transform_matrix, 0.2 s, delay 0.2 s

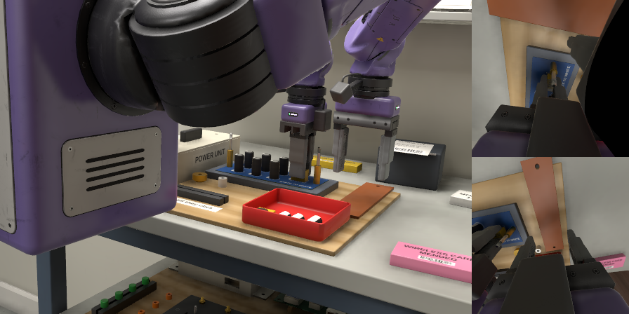R 574 -161 72, 0 0 -100, 11 -99 0, 66. L 582 -41 45, 1 0 -100, -99 -11 -1, 15. Base. Camera -258 -519 288, 78 58 -23, 61 -79 5
right matrix: 0.994 0.109 0.002 0.574 0.109 -0.994 0.003 -0.161 0.002 -0.003 -1.000 0.072; gripper: 0.066
left matrix: 0.105 -0.994 0.013 0.582 -0.994 -0.105 0.004 -0.041 -0.002 -0.013 -1.000 0.045; gripper: 0.015
base: 0.000 0.000 0.000

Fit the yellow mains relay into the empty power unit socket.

right matrix: 0.994 0.109 -0.002 0.576 0.109 -0.994 0.003 -0.161 -0.001 -0.003 -1.000 0.071
left matrix: 0.101 -0.995 0.005 0.582 -0.995 -0.101 0.005 -0.041 -0.005 -0.006 -1.000 0.047; gripper: 0.000
